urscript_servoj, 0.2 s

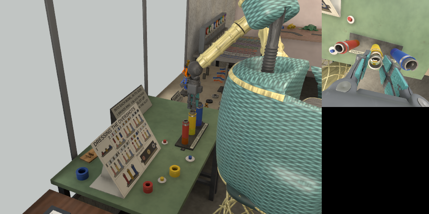R joints 143 52 11 127 -81 -48 41, 555 -380 217, 0 0 -100, 16 -99 0, 35. Torso joints 831. Base. Camera -238 1031 1064, 52 -71 -47, -81 -59 0
servoj([2.4971, 0.9158, 0.1917, 2.2096, -1.4212, -0.8403, 0.7071])
rq_move(175)
set_torso([0.831])
set_base([0.000, 0.000, 0.0000])

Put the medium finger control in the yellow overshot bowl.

servoj([2.4950, 0.9188, 0.1894, 2.2093, -1.4259, -0.8377, 0.6898])
rq_move(188)
set_base([0.000, 0.000, 0.0003])
